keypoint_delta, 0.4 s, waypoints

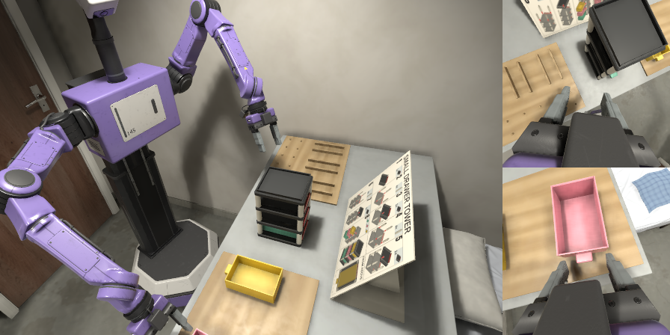R -239 775 300, 50 82 -26, -46 0 -89, 72. L 28 583 867, 27 88 -40, -83 0 -56, 60. Base. Camera 821, -4 62 79, 100 7 0

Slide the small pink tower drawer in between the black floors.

R510516495500500499500500499 L500500500501501500501501499 B500500500
